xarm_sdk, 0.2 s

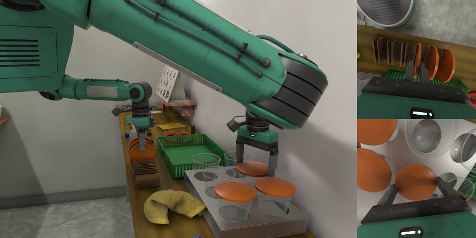R 636 -114 112, 1 1 -100, -14 99 1, 102. L 435 265 98, 1 0 -100, 28 96 0, 14. Base. Camera 45 -685 452, 49 84 -23, 87 -50 0
right.set_servo_cartesian([636.5, -114.3, 112.4, 179.5, 0.7, -171.8])
right.set_gripper_position(787)
left.set_servo_cartesian([435.3, 264.6, 98.0, -180.0, 0.5, 163.5])
left.set_gripper_position(108)
base.move(0.0, 0.0, 0.0)

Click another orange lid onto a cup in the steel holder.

right.set_servo_cartesian([635.4, -114.7, 99.7, 179.7, 0.4, -171.7])
right.set_gripper_position(710)
left.set_servo_cartesian([437.1, 263.3, 98.2, -179.9, 0.4, 163.5])
left.set_gripper_position(85)
